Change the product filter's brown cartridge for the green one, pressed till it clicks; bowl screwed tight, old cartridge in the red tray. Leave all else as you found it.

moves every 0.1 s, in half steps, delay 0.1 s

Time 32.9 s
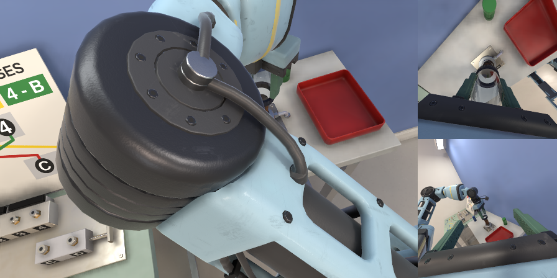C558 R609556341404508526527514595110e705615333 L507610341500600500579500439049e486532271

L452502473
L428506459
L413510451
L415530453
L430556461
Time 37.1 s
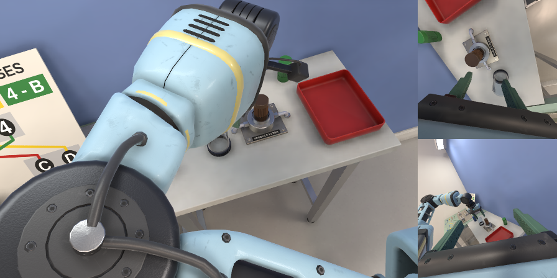C558 R609556341404508526527514595110e705615333 L497616334493598516459512410065e475542255

L519498507503536509500
L519496509503536509500
L517498509502536511500
L517498507502536511500
L519500509502534511500
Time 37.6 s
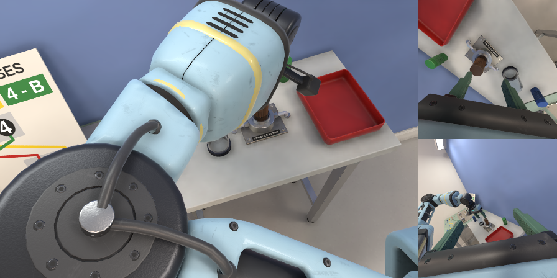C558 R609556341404508526527514595110e705615333 L502615337491597521429509430065e476541257

L518502511502534511495
L516508511502536511500
L514518513502534511492
L507536515501524508500
L501550518501514506494
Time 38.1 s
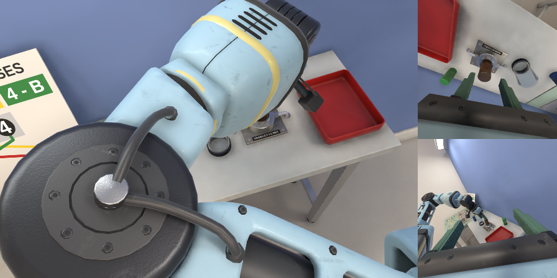C558 R609556341404508526527514595110e705615333 L507617340489596527410502457052e477540261

L497554518
L495548515
L496528510500500498500
hold
L500500498500500500500
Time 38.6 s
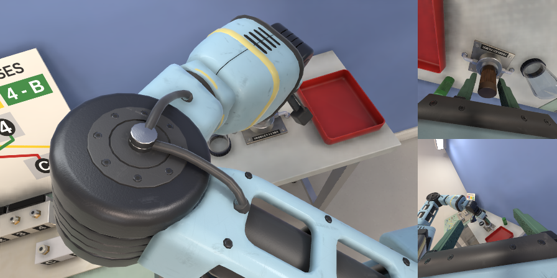C558 R609556341404508526527514595110e705615333 L506629344489595528407500463046e478543268

L500500498500500500472
L500500500
Le496506499
hold
hold
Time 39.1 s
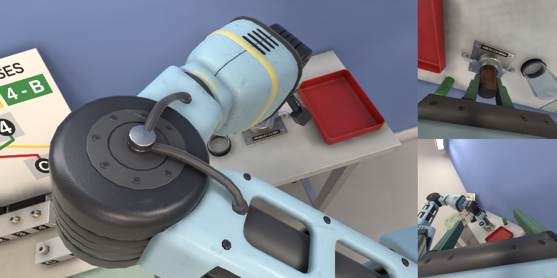C558 R609556341404508526527514595110e705615333 L506629343489595528407500463030e477544267

hold
L500488500500500500490
L502472500
L510446500500502500500
L526434500500506500500
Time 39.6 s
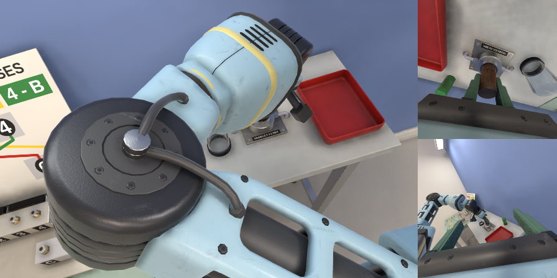C558 R609556342404508526527514595110e705615333 L507625344489596527407500463030e477543267

L561464500500516500500
L593498502500524502500
L607514502498528502500e533488554
L609516503498530500500e525508557
L607516502500528498500e520522558
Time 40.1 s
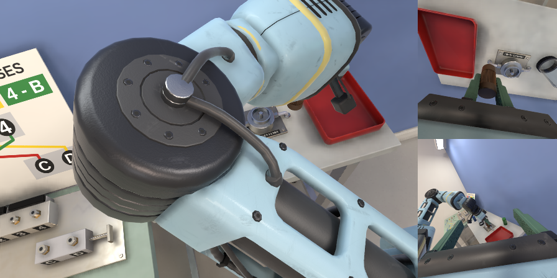C558 R609556341404508526527514595110e705615333 L528620344494596528402499482030e484537273

L603514502502526498500e520532560
L585514500500524498500e516536551
L560510502500518498500e514530539
L532504501e507516519
hold
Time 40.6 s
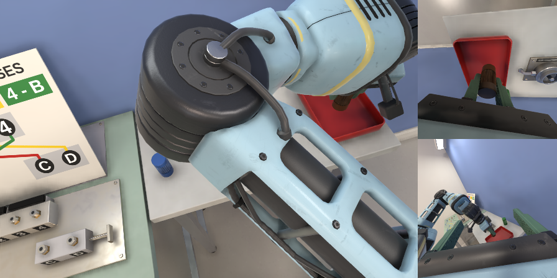C558 R609556341404508526527514595110e705615333 L550623344501596529400500502030e489544287

hold
hold
hold
hold
L500520500e493522507
L500542500e489542514
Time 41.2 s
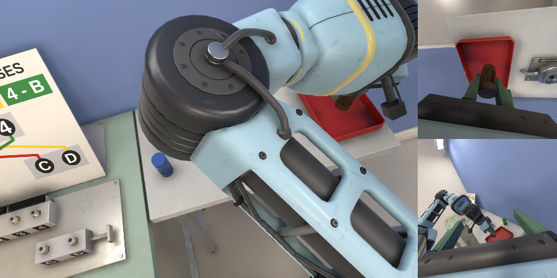C558 R609556341404508526527514595110e705615333 L551624344501595530400500502030e489545288

L500552502e495540517
L500548502e500528514
L500536500e498526510
L500522500e495524505
L500508500e496514501
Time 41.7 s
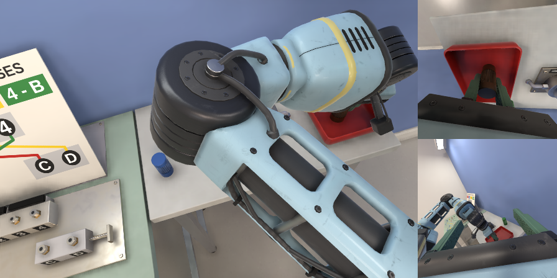C558 R609556341404508526527514595110e705615333 L551635344501596529400500502030e488554292

hold
hold
hold
L500506500500500500520
hold
hold
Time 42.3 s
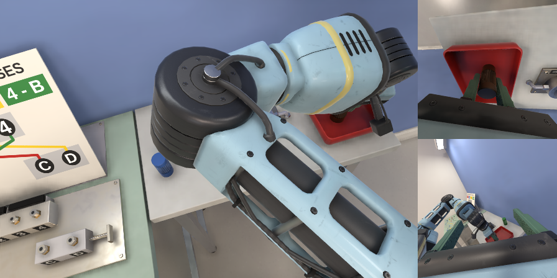C558 R609556341404508526527514595110e705615333 L551636344501596530400500502040e488556292

hold
L500486500
L500464500
L498442502
L495428505500500500503
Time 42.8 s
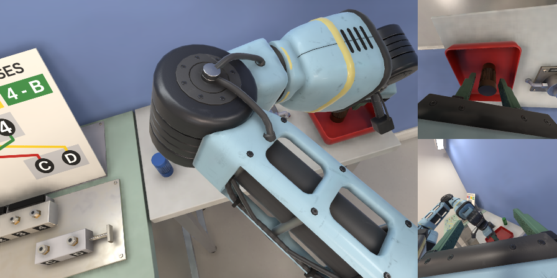C558 R609556341404508526527514595110e705615333 L551633344501595530400500502050e488554291

L480438523502496502507
L457468549502490500500e493498491
L439492569504488501505e492516499
L435504574504486501500e495520505
L436506574504486501504
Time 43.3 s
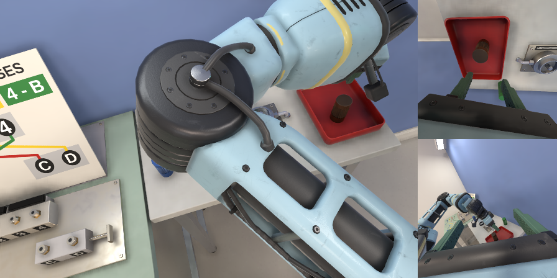C558 R609556341404508526527514595110e705615333 L542621354499595531400500496062e486550288

L436508574504486501500
L444508565504488501503
L457504551504490501500
L472502532504494501500
hold
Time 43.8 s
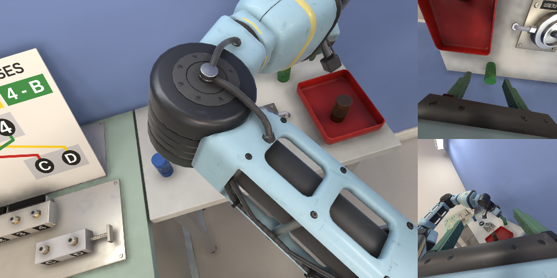C558 R609556341404508526527514595110e705615333 L527623372495594534401500484069e488554291

L498500502
hold
hold
L499516506500500500495
L496534511500500500489
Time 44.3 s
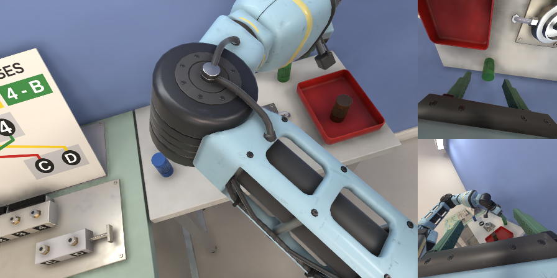C558 R609556341404508526527514595110e705615333 L525623374494594535401500484069e488554291

L495546515
L495546515500500500496
L495542515
L496534511
L499520506
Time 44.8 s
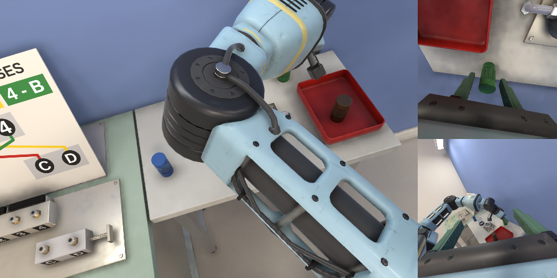C558 R609556341404508526527514595110e705615333 L524635378494594534401500484054e490559295

L500506502e500508502
Le498506500
hold
L500500500500498500464
hold
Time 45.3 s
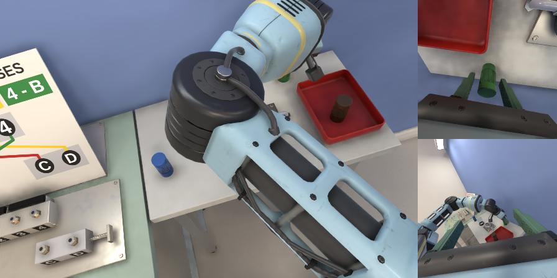C558 R609556341404508526527514595110e704615333 L524636378494594535401500483054e490561296

L500500500
hold
L500496500500500500490
L500476500500500500490
L500452498500500500490
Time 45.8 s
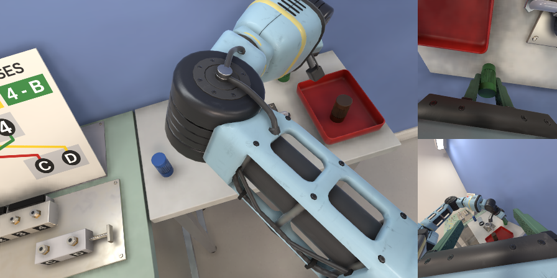C558 R609556341404508526527514595110e704615333 L524635378494594534402500483030e490561296

L497430491
L491422480500498500500
L478440454500492500500
L464468429500488500500e456488438
L458488416500486500500e448502426
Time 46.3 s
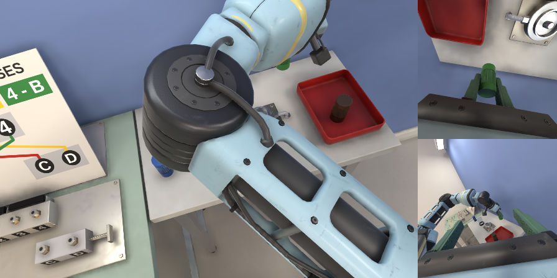C558 R609556341404508526527514595110e704615333 L520619371492593535402500479030e487553289

L456498411500484500500
L456506411498484500500
L458504416498486500500
L465504431500488500500
L476504451500490500500
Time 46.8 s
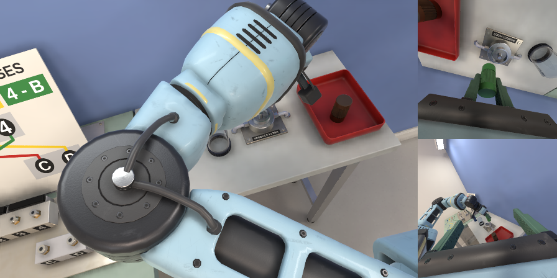C558 R609556341404508526527514595110e705615333 L509618348488593534406500466030e474555268

L488502474
hold
hold
hold
L497520504
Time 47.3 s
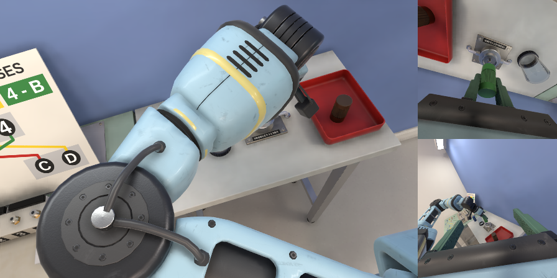C558 R609556341404508526527514595110e705615333 L507619343487594533407500463030e471556262

L497538506
L499538504
L500528502
L500522500
L500524502
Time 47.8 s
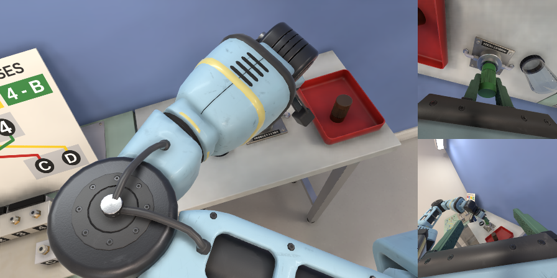C558 R609556341404508526527514595110e704615333 L506626344487594533407500463030e471558263

L500528502e497514504
L500528502e497514504
Le498510502
hold
hold
hold
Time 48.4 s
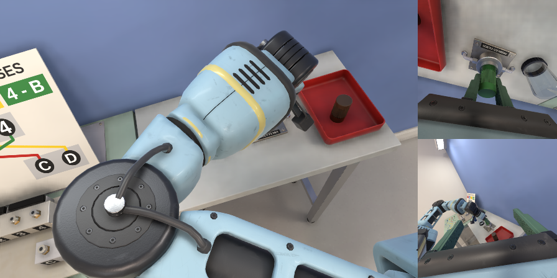C558 R609556341404508526527514595110e705615333 L506629343486593533407500463030e471560264

L500508500
L500500500
L500498500
hold
hold
L500498500500500500520
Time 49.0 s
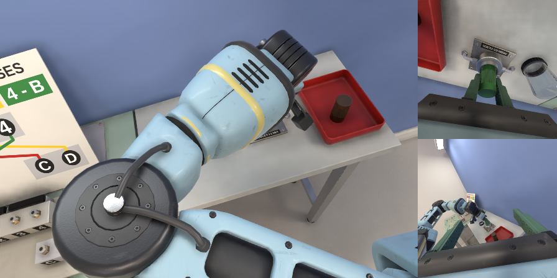C558 R609556341404508526527514595110e705615333 L506629344487593533407500463030e471560264

hold
hold
hold
L500488500
L500464500
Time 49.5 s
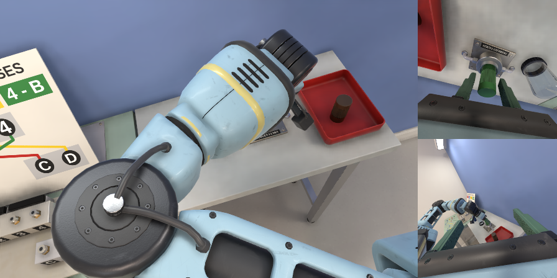C558 R609556341404508526527514595110e705615333 L506628343487593533407500463050e471559264

L493444495496500497506
L482436485490502496500
L462454473485504495517
L440486461475508494500e488512465
L427510453469508491512e487524469
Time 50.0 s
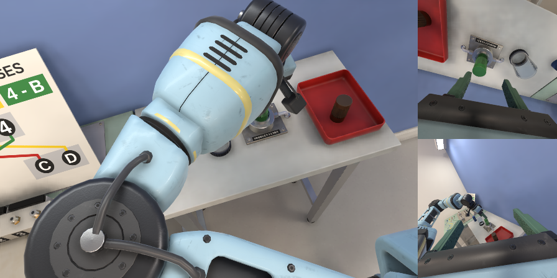C558 R609556341404508526527514595110e705615333 L500615339490596525406500465068e470556259

L425516451469508489500
L435514454473508489507
L449508465479506492500
L469506478487504496500
L487502492
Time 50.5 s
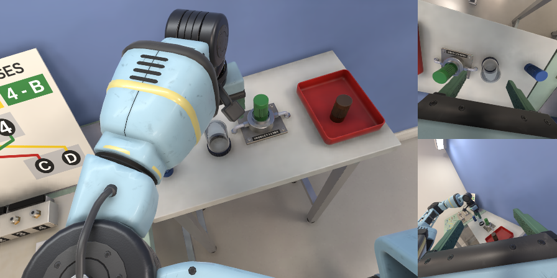C558 R609556341404508526527514595110e705615333 L483618328500600502404501472087e467561252

L498500498498500502500
L500500500
hold
L500512500500500500495
L500534500
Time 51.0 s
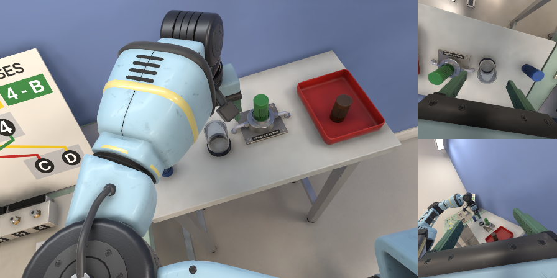C558 R609556341404508526527514595110e705615333 L482619328500600500404500472086e467561252

L500552500500500500494
L498562500
L500562500500500500496
L500554498
L500536498
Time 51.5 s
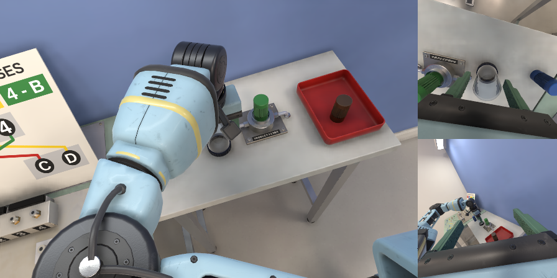C558 R609556341404508526527514595110e705615333 L482633327500600500404500472072e467564253

L500516500
L500504500
hold
hold
L500500502500500500463
hold
